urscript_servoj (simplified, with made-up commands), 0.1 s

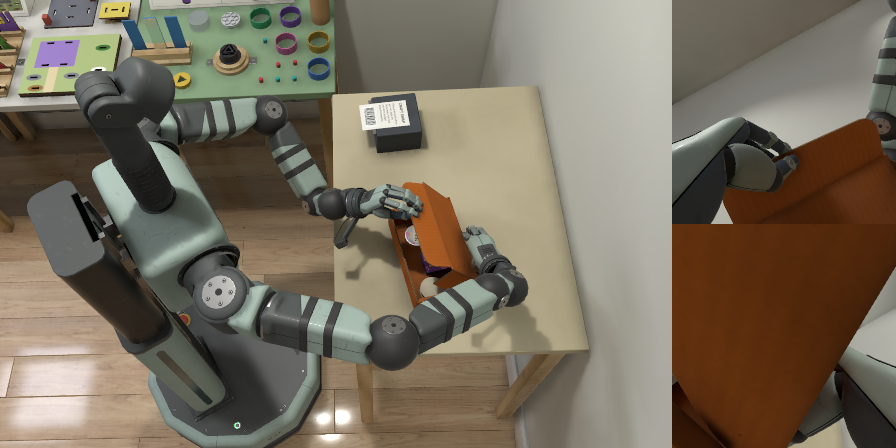R joints 98 53 60 64 26 -54 -121, 572 -298 848, 10 26 -96, 32 91 27, 81, tips 9 -10 103, 14 88 104, 3 90 106, -11 90 102. L joints 72 -1 60 86 -74 18 -119, 470 -210 1000, 57 -82 -7, -10 2 -99, 0, tips 17 -44 100, 18 -51 107, 0 -47 107, -13 -44 105. Torso joints 657. Base. Camera 66 -699 2155, 20 42 -88, 85 -52 -5
right: servoj([1.7152, 0.9249, 1.0513, 1.1213, 0.4465, -0.9339, -2.1042])
right: rq_move(0)
right: set_thumb([0.009, -0.010, 0.103])
right: set_index([0.014, 0.088, 0.104])
right: set_middle([0.003, 0.090, 0.106])
right: set_ring([-0.011, 0.090, 0.102])
left: servoj([1.2581, -0.0117, 1.0516, 1.4988, -1.2936, 0.3225, -2.0772])
left: rq_move(255)
left: set_thumb([0.017, -0.044, 0.100])
left: set_index([0.018, -0.051, 0.107])
left: set_middle([0.000, -0.047, 0.107])
left: set_ring([-0.013, -0.044, 0.105])
set_torso([0.657])
set_base([0.000, 0.000, 0.0000])

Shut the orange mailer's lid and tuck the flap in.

right: servoj([1.7196, 0.9291, 1.0500, 1.1369, 0.4508, -0.9296, -2.1061])
right: set_thumb([0.015, -0.011, 0.104])
right: set_index([0.018, 0.090, 0.104])
right: set_middle([0.003, 0.091, 0.105])
left: servoj([1.1998, -0.0521, 1.0956, 1.3063, -1.2314, 0.2339, -1.9885])
left: set_thumb([0.017, -0.065, 0.086])
left: set_index([0.016, -0.025, 0.095])
left: set_middle([0.005, -0.032, 0.099])
left: set_ring([-0.010, -0.035, 0.101])
set_torso([0.656])
set_base([0.000, 0.000, -0.0001])
